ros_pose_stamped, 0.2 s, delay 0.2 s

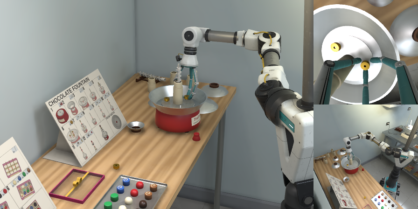R 257 -700 127, 10 17 -98, -99 4 -10, 29, tips 0 -20 200, 18 10 200, -18 10 199. Base. Camera 830 1404 1078, -18 -89 -42, -98 20 0
pose: {position: {x: 0.2573, y: -0.7003, z: 0.1267}, orientation: {x: -0.692, y: 0.715, z: 0.025, w: 0.096}}
gripper: {position: 0.0286}
thumb: {thumb_x: 0.0000, thumb_y: -0.0201, thumb_z: 0.1998}
index: {index_x: 0.0180, index_y: 0.0104, index_z: 0.1997}
middle: {middle_x: -0.0184, middle_y: 0.0104, middle_z: 0.1992}
base: {forward: 0.0000, left: 0.0000, turn_left: 0.000}

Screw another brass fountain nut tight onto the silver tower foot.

pose: {position: {x: 0.2569, y: -0.6996, z: 0.1268}, orientation: {x: -0.496, y: 0.863, z: -0.004, w: 0.098}}
gripper: {position: 0.0035}
thumb: {thumb_x: 0.0000, thumb_y: -0.0106, thumb_z: 0.1968}
index: {index_x: 0.0055, index_y: 0.0038, index_z: 0.1954}
middle: {middle_x: -0.0065, middle_y: 0.0036, middle_z: 0.1960}
